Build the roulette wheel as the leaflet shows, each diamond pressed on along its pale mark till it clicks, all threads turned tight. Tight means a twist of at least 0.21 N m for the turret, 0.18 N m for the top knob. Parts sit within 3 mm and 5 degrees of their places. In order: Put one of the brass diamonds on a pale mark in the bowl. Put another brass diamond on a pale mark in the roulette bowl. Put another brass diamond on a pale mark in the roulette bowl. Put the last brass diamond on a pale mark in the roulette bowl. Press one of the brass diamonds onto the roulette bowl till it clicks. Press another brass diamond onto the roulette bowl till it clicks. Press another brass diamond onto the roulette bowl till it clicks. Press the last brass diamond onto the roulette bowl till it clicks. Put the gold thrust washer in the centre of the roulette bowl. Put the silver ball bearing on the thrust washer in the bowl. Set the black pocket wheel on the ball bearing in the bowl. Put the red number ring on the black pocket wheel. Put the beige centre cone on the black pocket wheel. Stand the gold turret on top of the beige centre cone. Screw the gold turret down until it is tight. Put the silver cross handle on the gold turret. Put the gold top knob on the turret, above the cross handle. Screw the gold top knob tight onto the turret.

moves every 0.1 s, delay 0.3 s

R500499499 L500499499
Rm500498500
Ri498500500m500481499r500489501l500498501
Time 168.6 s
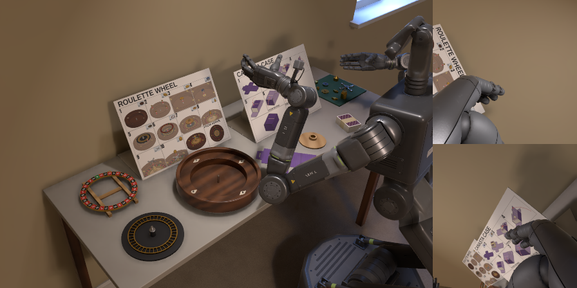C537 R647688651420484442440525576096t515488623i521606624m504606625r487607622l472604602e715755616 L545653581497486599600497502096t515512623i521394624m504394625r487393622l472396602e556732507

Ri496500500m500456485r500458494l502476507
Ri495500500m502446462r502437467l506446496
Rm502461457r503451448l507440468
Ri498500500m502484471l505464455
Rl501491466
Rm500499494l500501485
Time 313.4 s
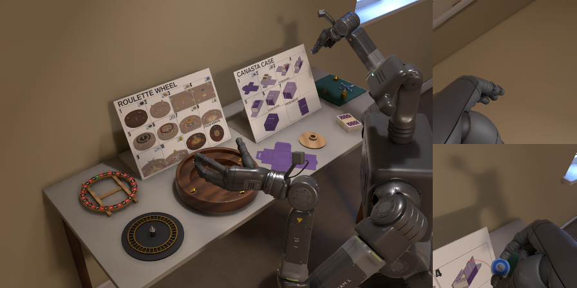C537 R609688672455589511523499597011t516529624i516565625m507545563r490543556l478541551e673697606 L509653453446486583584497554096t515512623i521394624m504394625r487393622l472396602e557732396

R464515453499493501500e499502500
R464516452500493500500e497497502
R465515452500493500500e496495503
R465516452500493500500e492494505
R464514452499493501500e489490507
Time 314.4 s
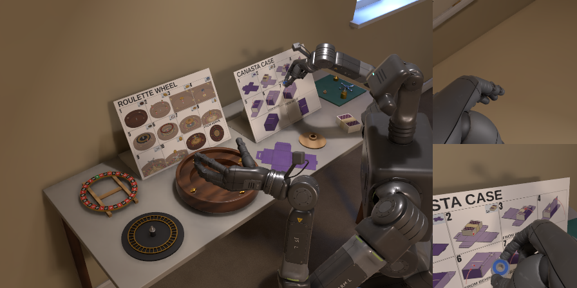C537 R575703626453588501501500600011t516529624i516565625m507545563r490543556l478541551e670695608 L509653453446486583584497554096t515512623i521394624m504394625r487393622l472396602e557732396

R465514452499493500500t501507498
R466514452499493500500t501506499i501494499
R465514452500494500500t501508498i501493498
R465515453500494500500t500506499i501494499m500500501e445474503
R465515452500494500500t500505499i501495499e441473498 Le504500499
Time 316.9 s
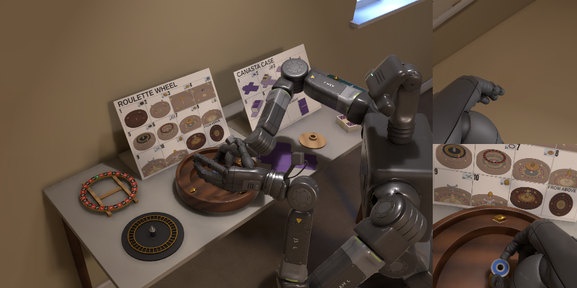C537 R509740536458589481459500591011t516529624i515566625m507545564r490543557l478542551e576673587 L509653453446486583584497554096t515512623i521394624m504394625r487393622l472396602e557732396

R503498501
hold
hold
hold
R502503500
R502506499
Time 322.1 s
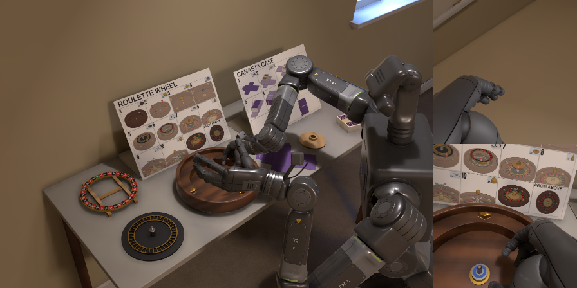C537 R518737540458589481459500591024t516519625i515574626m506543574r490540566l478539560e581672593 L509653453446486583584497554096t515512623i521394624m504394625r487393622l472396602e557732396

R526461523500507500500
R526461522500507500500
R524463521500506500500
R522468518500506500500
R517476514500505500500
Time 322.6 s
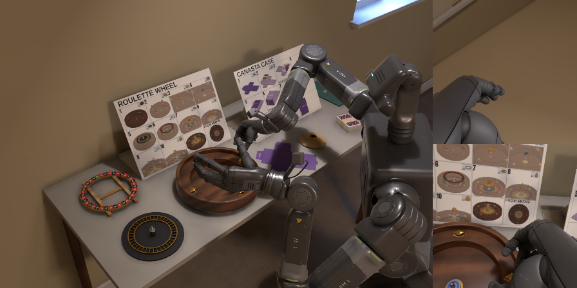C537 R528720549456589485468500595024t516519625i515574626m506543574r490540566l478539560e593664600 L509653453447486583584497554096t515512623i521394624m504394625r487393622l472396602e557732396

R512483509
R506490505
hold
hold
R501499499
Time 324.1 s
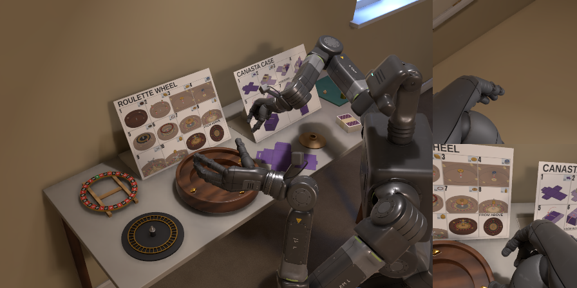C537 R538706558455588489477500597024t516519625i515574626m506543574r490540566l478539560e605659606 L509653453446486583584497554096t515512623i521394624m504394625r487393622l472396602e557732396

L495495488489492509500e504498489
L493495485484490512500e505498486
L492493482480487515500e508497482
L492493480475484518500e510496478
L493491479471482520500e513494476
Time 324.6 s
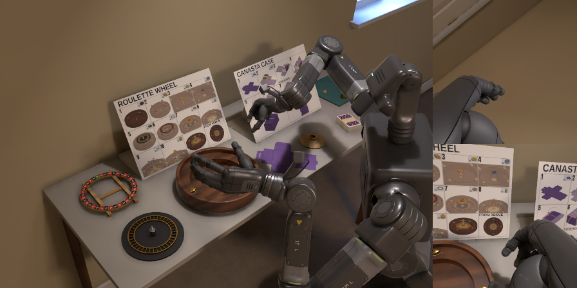C537 R538706558455588489477500597024t516519625i515574626m506543574r490540566l478539560e605659606 L507653450441490580579512560096t515512623i521394624m504394625r487393622l472396602e558731392

L494492479466479521500e514493473
L495490479460477523500e516490471
L497491480455475524500e518488470
L498491482451473525500e519486468
L500492485446471526500e520482468
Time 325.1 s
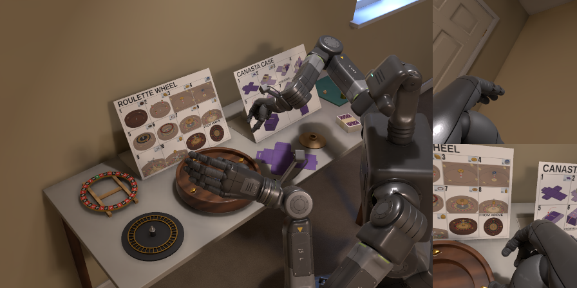C537 R538706558455588489477500597024t516519625i515574626m506543574r490540566l478539560e605659606 L502650439421503561549563560096t515512623i521394624m504394625r487393622l472396602e563729382

L502494490442469527500e521479468
L504495495438468528500e522476469
L504500501435468529500e523473470
L504504506431468530500e523469472
L504511512428468532500e523466473
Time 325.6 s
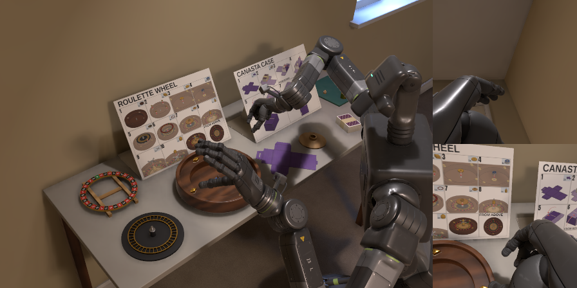C537 R538706558455588489477500597024t516519625i515574626m506543574r490540566l478539560e605660606 L501646430401498513496599490096t515512623i521394624m504394625r487393622l472396602e573721366

L504518515426470534500e522463476
R501500500 L503528518424474535500e522461478
L502537517424478534500e521458481
L501546514423482535500e519455485
L499553509423487534500
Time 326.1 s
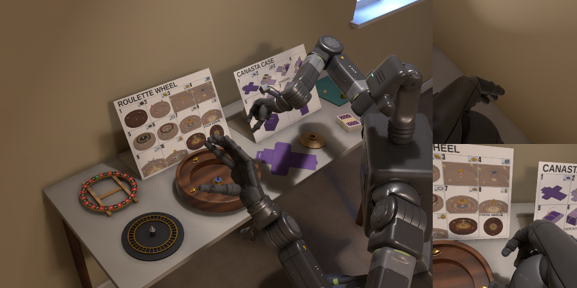C537 R538706558455588489477500597024t516519625i515574626m506543574r490540566l478539560e605660606 L503649434417445496492519402096t515512623i521394624m504394625r487393622l472396602e584706353

L498559501424492532500
L497563492424496530500
R501499500500501500500 L498566482425501527500
L498563472428505523500
L498558463432508519500e507463503
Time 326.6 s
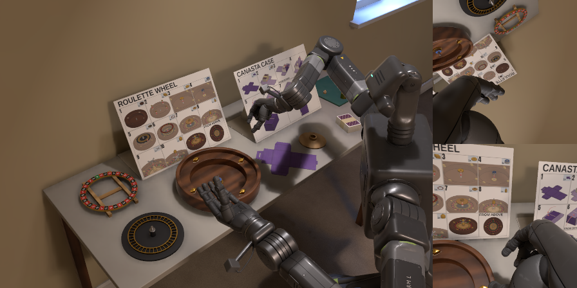C537 R538706558455588489477500597024t516519625i515574626m506543574r490540566l478539560e605660606 L504674441448443563536418455096t515512623i521394624m504394625r487393622l472396602e592686346

R500499501 L498551456436509516500e506467504
L499543451440510512500e504469506
L500535449445510508500e504468507
L500526449450510506500e502472508
L501518452456510504500e502476508
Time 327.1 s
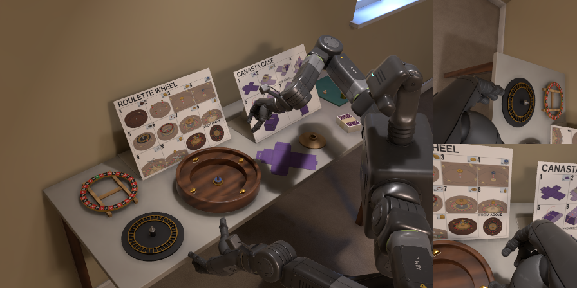C537 R538706558455588489478500597024t516519625i515574626m506543574r490540566l478539560e605659605 L503707425465526590565438543096t515512623i521394624m504394625r487393622l472396602e597666346

L501511457462508502500e501480507
L501507463468507500500e499484507
L501503471475505500500e499487506
L501501478481504500500e500490504
L501499487488502500500e500494503
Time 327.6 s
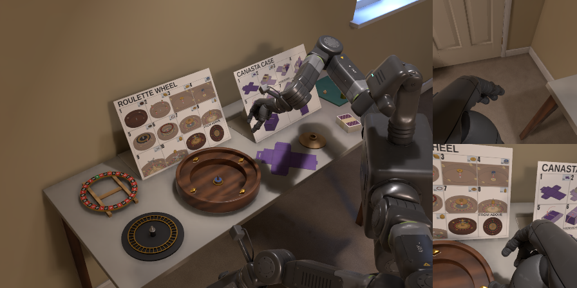C537 R538706558455588489478500597024t516519625i515574626m506543574r490540566l478539560e605659605 L503720400473581552577486562096t515512623i521394624m504394625r487393622l472396602e598653350

L501499494
hold
L500499500500500500500
hold
hold
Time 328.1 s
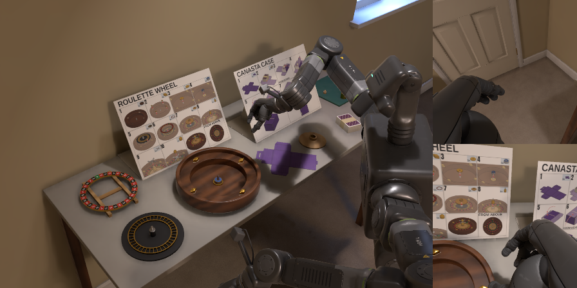C537 R538706558455589489478500597024t516519625i515574626m506543574r490540566l478539560e605660605 L504721391476591533580500560096t515512623i521394624m504394625r487393622l472396602e598649352

hold
hold
L501498502
hold
hold
L501498501
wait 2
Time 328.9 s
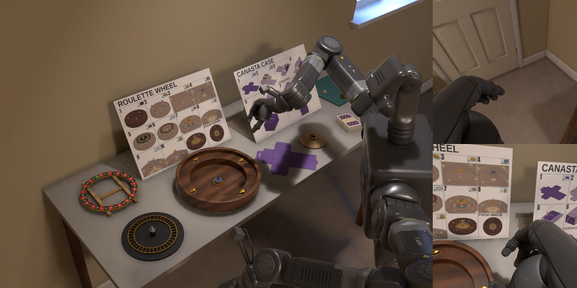C537 R538706558455588489478500597024t516519625i515574626m506543574r490540566l478539560e605660605 L504721391476591533580500560096t515512623i521394624m504394625r487393622l472396602e598648352

L501499500 B501499498
B503496489
B507491474
B512486457
B516481444
B519476434
B520474429
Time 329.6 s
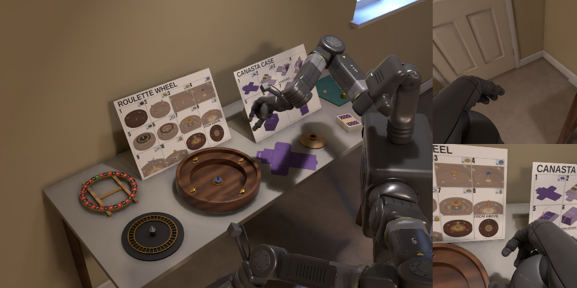C537 R540705562454588491481500598024t516519625i515574626m506543574r490540566l478539560e608660608 L500721397477591534582500557096t515512623i521394624m504394625r487393622l472396602e593648355

B520474427
B519476431
B517478438
B514482449
B510487463
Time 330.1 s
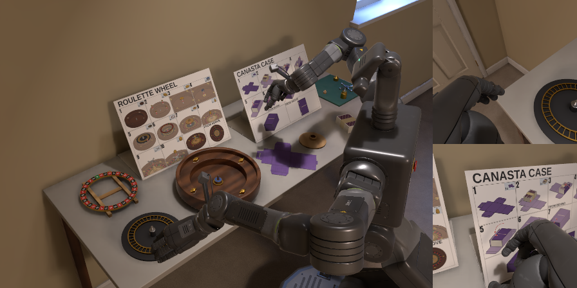C537 R556706598454589501504501600024t516519625i515574626m506543574r490540566l478539560e634660626 L479721446485591538593500536096t515512623i521394624m504394625r487393622l472396602e560648383

B505493479
hold
hold
hold
hold
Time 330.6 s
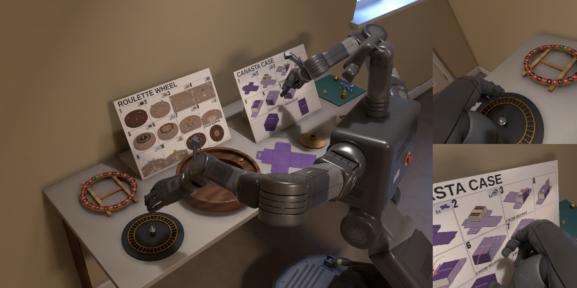C537 R573706619454588509521501598024t516519625i515574626m506543574r490540566l478539560e654660634 L472721483492592539598500520096t515512623i521394624m504394625r487393622l472396602e541648407

hold
hold
hold
hold
hold
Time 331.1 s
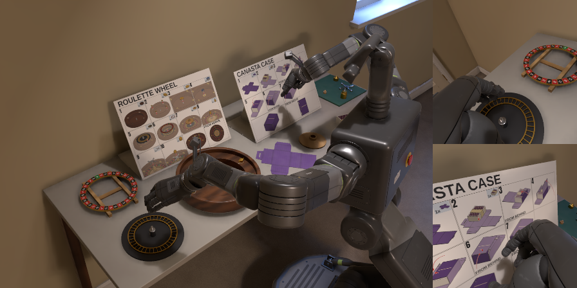C537 R573706618454588509521500598024t516519625i515574626m506543574r490540566l478539560e654660634 L472721482492591540598500520096t515512623i521394624m504394625r487393622l472396602e541648407

Li499500500m500507500r500502500
Li497500500m500533494r500520501l501508504
Li495500500m501555473r501552487l503537506
Lm502549457r502561457l507561486
Li497500500m502525462r502539448l506551460
Lm501507480r502512463l504524457
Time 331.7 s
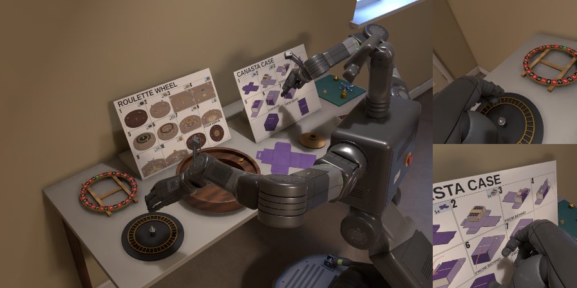C537 R573706619454588509521500598024t516519625i515574626m506543574r490540566l478539560e654660634 L472721482492591540598500520096t515512623i520394624m504407625r487400622l472398603e541648407

Lm500502493r501501489l500503472
Lm500501495r500500498l500500492
L500500500t500498501i500507502m500500496r500500497l500499496
L499504496500497500500t500492501i500512501
L496509492500493500500t500488501i500515501
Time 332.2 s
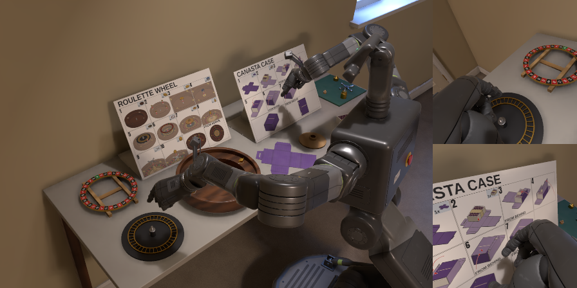C537 R573706619454588509521500598024t516519625i515574626m506543574r490540566l478539560e654660634 L472721482492591540598500520071t515512623i515395624m506456578r490460569l479461564e541648407

L494516487501489500500t500487501i500511500
L491522483501486500500i500511500
L490526480501484500500i500512500
L489526479500483501500t500497498i500511500
L489524480500483501500t500492499i500505500
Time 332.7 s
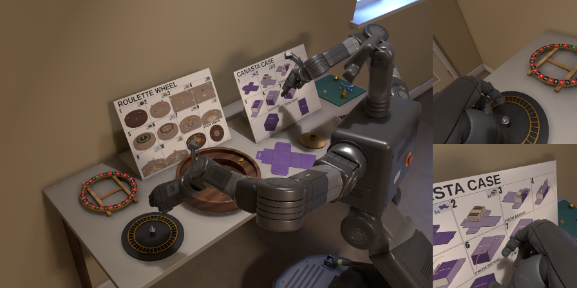C537 R573706619454588509521500598024t516519625i515574626m506543574r490540566l478539560e654660634 L471724479489591539596500528052t515501626i515411625m506456574r490460566l478461560e540651406

L491522483500485501500t500489500i500505500
L493516487500489500500t500488500i500504500
L496511491500492500500t500498500i500501500
L498505495t500488498i501515497m500500499r500499498l500500499
Lt500499500i500501500m501500500r500499500l500501500
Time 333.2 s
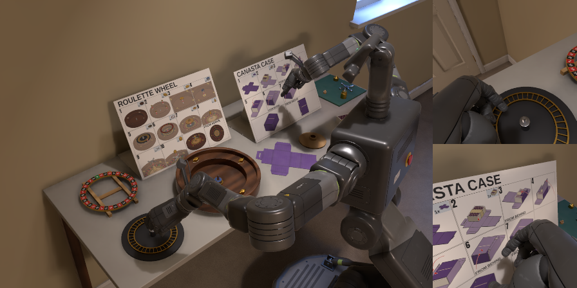C537 R573706619454588509521500598024t516519625i515574626m506543574r490540566l478539560e654660634 L465737470478591536585500552034t515489624i515424626m506456574r490460566l478461560e536664404

Lt500496500m500500501
Lm500500501r500500501
Ll501500500
L498502505
L494508512
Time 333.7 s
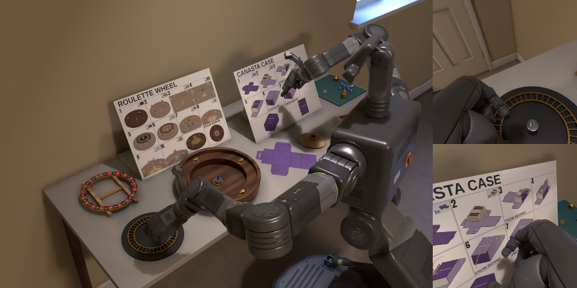C537 R573706619454588509521500598024t516519625i515574626m506543574r490540566l478539560e654660634 L463740467476591535581500558022t515480624i516430625m507457574r490459566l478461560e535667404

L490515515
L490519515
L492518513
L496515509
L499510505
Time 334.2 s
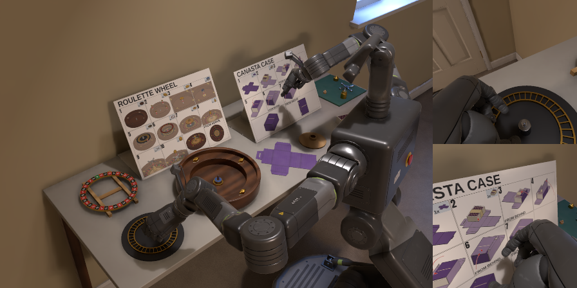C537 R573706619454588509521500598024t516519625i515574626m506543574r490540566l478539560e654660634 L461743471476591534581500558022t515479624i515428626m506457575r490459566l479461560e534683403

L501505501
hold
hold
hold
Lt500498500i500503500
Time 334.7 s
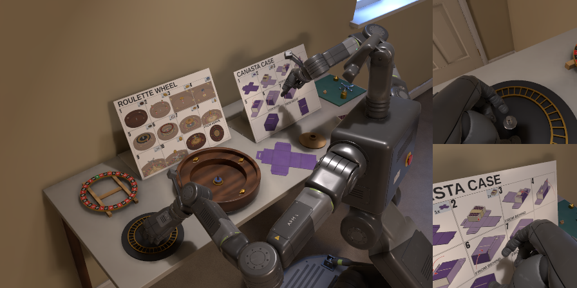C537 R573706619454588509521500598024t516519625i515574626m506543574r490540566l478539560e654660634 L459750474476591534581500558022t515479624i515428626m506457575r490459566l479461560e535703406

Lt500496500i500505500
Lt500496500i500506500
Lt500496500i500506500
Lt500497500i500506500
Lt499497500i500506500
Lt499497500i500506500
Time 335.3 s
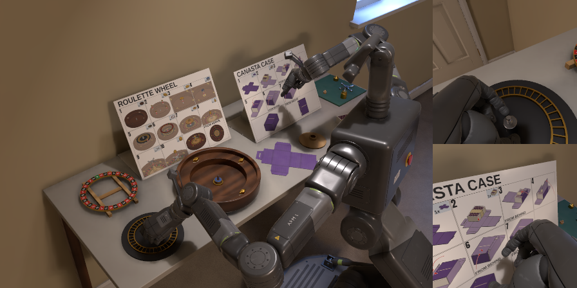C537 R573706619454588509521500598024t516519625i515574626m506543574r490540566l478539560e654660634 L459750474476591534581500558016t516475624i516432626m506457575r490459566l479461560e535703406

Lt500496500i501506500
Lt500496500i500501499
Lt501497499i501506498
Lt501491498i502512496m500500497r500500498l500499498
Lt501485496i503518494r500500497l500500497
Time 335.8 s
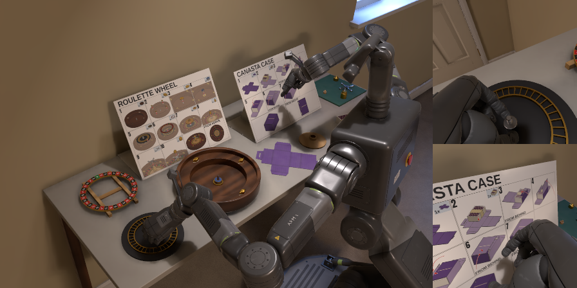C537 R573706619454588509521500598024t516519625i515574626m506543574r490540566l478539560e654660634 L459750474476591534581500558008t515471624i516439626m506457575r490459566l479461560e535703406

L501497500t502483495i503518493m500500497l501500497
L501489501t502485496i502515495m500500497r500500497l501500497
L502480502t501490497i501510497m500500497r500500497
L505469505500502501500t502491498i501509498m500500497r500500497l500500498
L509463509500504501500t502490497i502511496m500500497r500500497l500500498
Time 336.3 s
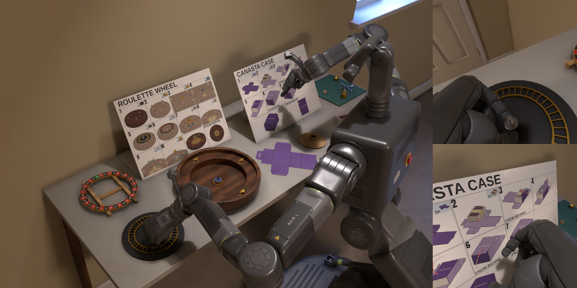C537 R573706619454588509521500598024t516519625i515574626m506543574r490540566l478539560e654660634 L459750474476591534581500558006t515471624i517442625m506456571r490460563l479461557e535703406

L514459516500507500500t502488496i502514495m500500497l500500498
L518459521500508500500t501486496i502515495m500500497r500499497l500499498
L524466527500509500500t502484495i502516494m500500497
L528475533500509500500t502482495i503517494l500499499
L531486537500509500500m500499498r499499499l500499499
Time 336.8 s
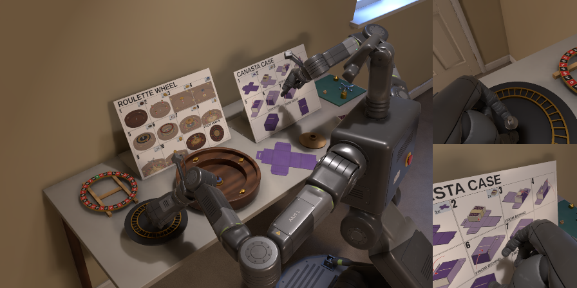C537 R573706619454588509521500598024t516519625i515574626m506543574r490540566l478539560e654660634 L462735478478591536585500553007t515471624i516442626m506456566r491460559l479461553e534697405

L532493539500508500500i503517493r499499499
L533498539500507500500t502484495l500499499
L533500539501507500500
L533502538501507500500
L533502539500507500500e485515531
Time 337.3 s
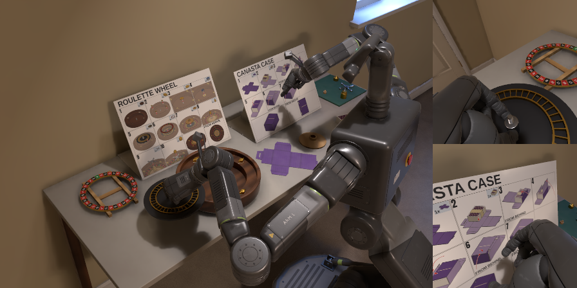C537 R573706619454589509521500598024t516519625i515574626m506543574r490540566l478539560e654660634 L476727495483591538591500541006t515470624i516442626m507455563r490458557l478459551e529705412

L533502539500508500500e483503530
L532502539500508500500e481494528
L532503538500508499500e481491529
L533503538500507499500e481491533
L532504536500507500500e484492534
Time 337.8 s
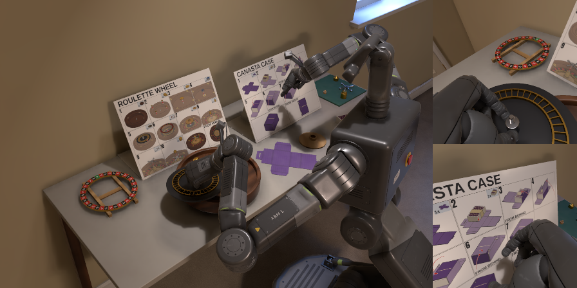C537 R573706619454589509521500598024t516519625i515574626m506543574r490540566l478539560e654660634 L492729514487591540596501529006t515470624i516442625m507455563r490458556l478458551e522714427

L530506534501507500500e486493533
L522510525501506500500e491495522
L514513516500505500500e496499512
L506509506500503500500
L503503501
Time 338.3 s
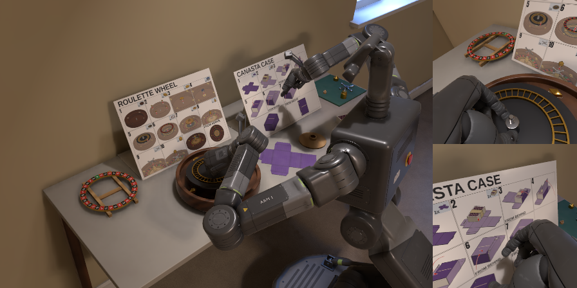C537 R573706619454589509521500598024t516519625i515574626m506543574r490540566l478539560e654659634 L507732532492591542598500518006t515470624i516442625m507455563r490458556l478458551e513710443

hold
hold
hold
hold
hold
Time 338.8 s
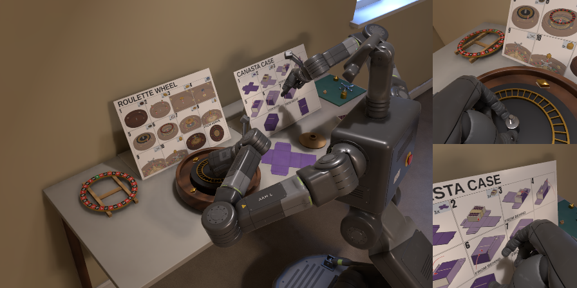C537 R573706619454588509521500598024t516519625i515574626m506543574r490540566l478539560e654659634 L509736535494591542599500514006t515470624i516442625m507455563r490458556l478458551e512710446

hold
hold
L500499496503500502500
L500499494505500504500
L501499493507500505500
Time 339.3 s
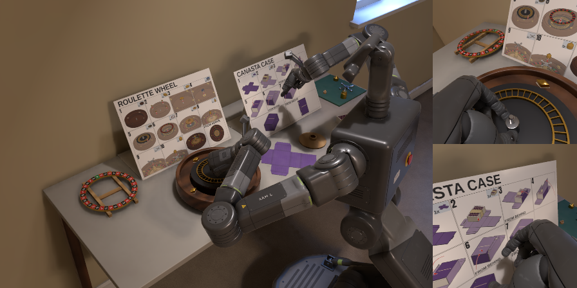C537 R573706619454588509521500598024t516519625i515574626m506543574r490540566l478539560e654659634 L509736535494591542599500514006t515470624i516442625m507455563r490458556l478458551e513710446

L501498495506500504500
L501498497504500502500
hold
L501498499
Lt503483494i503516494r500499499
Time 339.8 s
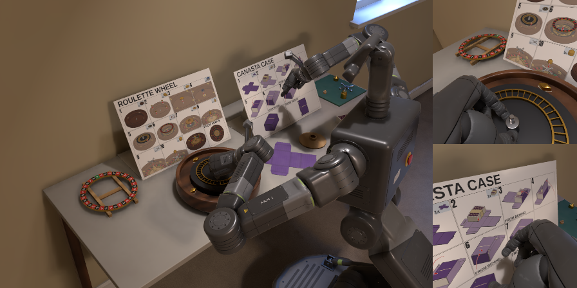C537 R573706619454588509521500598024t516519625i515574626m506543574r490540566l478539560e654659634 L509736533489586549599505515006t515470624i516442625m507455563r490458556l478458551e514711440

hold
L501501499500500501500
L502506500501500501500
L502510500501500501500
L502510500
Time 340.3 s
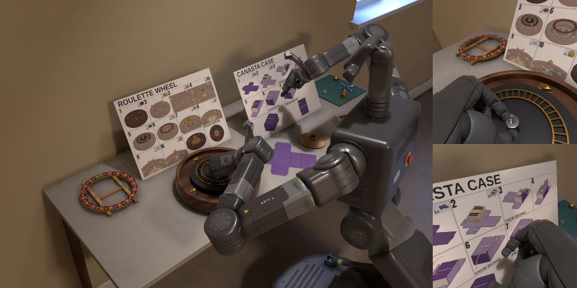C537 R573706619454588509521500598024t516519625i515574626m506543574r490540566l478539560e654660634 L509736533489586550599505515006t515469624i516442626m507455563r490457556l478458551e515711440

L501507499
hold
hold
hold
L500502499
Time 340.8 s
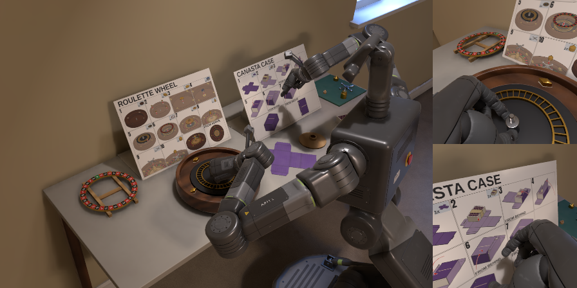C537 R573706619454588509521500598024t516519625i515574626m506543574r490540566l478539560e654660634 L509740533488586550599506515005t515469624i516442626m507455563r490457556l478458551e516713439

L500507499
L501509499
L501506499
L501502500
hold
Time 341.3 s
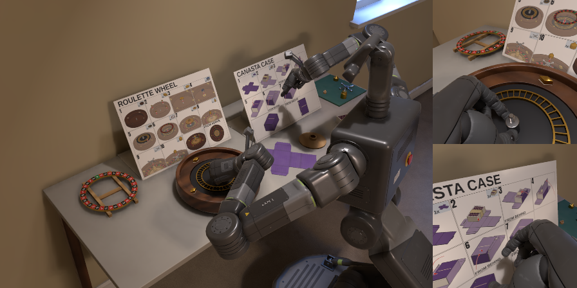C537 R573706619454588509521500598024t516519625i515574626m506543574r490540566l478539560e654659634 L509742533488586550599506515005t515469624i516442626m507455563r490457556l478458551e516713438

hold
L500499499t502488497i501513496
Lt501496499i501504499
Lt500501500i500499500
Lt500501500i500498500
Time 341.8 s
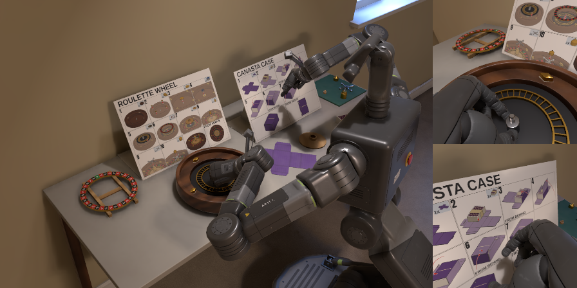C537 R573706619454588509521500598024t516519625i515574626m506543574r490540566l478539560e654659634 L509744533488586550599506515005t515469624i516442626m507455563r490457556l478458551e516714438

Lt500501500i500498500
Lt500501500i500498500
Lt500505500i499493500m500500502r500501501l500501501
Lt500509500i499489500r500501502
Lt500507500m500501506r500502506l501502505
Lt500502500m500501504r500501504l501501504
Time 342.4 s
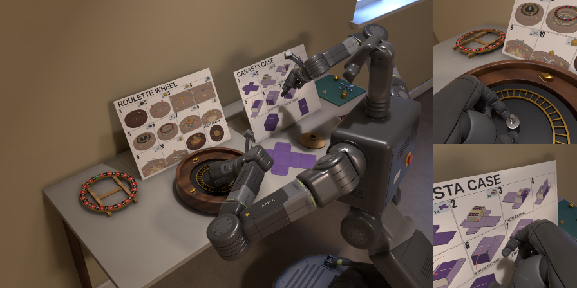C537 R573706619454588509521500598024t516519625i515574626m506543574r490540566l478539560e654660634 L509744533488586550599506515010t515473624i516439626m507455563r490457556l478458551e517714438

Lt500498500m500501507
Lm500500506r500500502l500500502
hold
L501498500i500500499r500500502l500500502
L501496500r500500502l500500502
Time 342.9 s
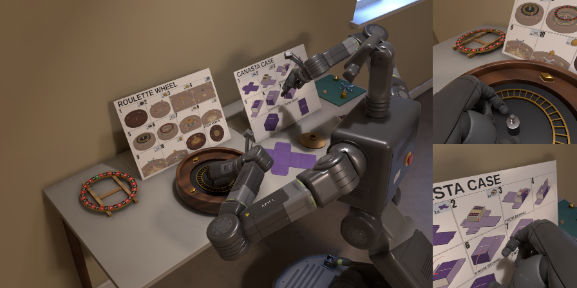C537 R573706619454588509521500598024t516519625i515574626m506543574r490540566l478539560e654660634 L509744533488586550599506515021t515478624i515428626m507457571r490459561l479460555e517714438

L501487500r500500502
L501479499r500500502
L501474499r500500502l501500501
L501477499
L501485500
